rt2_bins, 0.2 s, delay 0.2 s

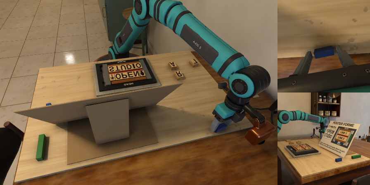R 815 515 38, 0 0 -100, -46 89 0, 64. Camera 1215 202 593, -70 -2 -71, -6 100 3

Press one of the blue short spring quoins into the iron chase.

0 128 128 134 128 128 128 177
